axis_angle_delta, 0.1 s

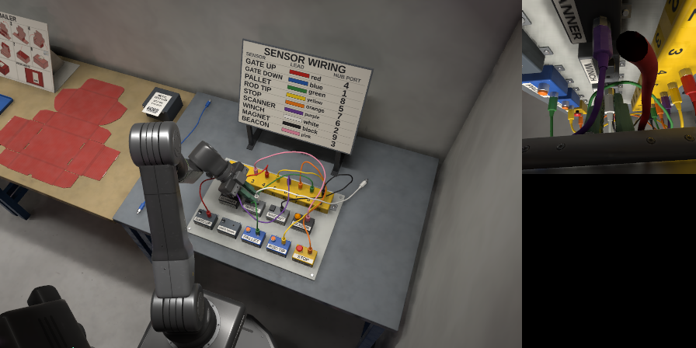R 500 -31 907, -3 -69 -72, 100 -5 0, 13. Base. Camera -119 -367 2116, 49 24 -84, 34 -94 -6

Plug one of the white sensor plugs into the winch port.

position: 0.0 0.0 0.0; rotation: -1.00 -0.03 0.07 0.1; gripper: 0.0
